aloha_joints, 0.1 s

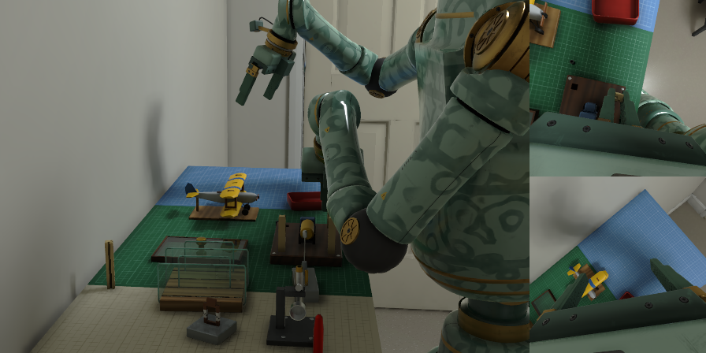R joints 36 65 -7 124 110 -138 -72, 452 -427 235, 41 -20 -89, -44 -90 -1, 110. L joints 38 -6 -66 109 76 -121 -146, 283 -156 66, -1 -43 -90, -100 1 1, 11. Torso joints 318. Base. Camera 324 1060 429, 7 -97 -25, -100 -7 1
[0.659, -0.100, -1.154, 1.904, 1.330, -2.113, -2.554, 0.10, 0.633, 1.129, -0.115, 2.167, 1.925, -2.413, -1.255, 1.00, 0.318, 0.000, 0.000, 0.000]

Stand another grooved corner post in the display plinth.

[0.659, -0.100, -1.153, 1.902, 1.329, -2.112, -2.556, 0.26, 0.633, 1.129, -0.115, 2.166, 1.925, -2.413, -1.256, 1.00, 0.318, 0.000, 0.000, 0.000]
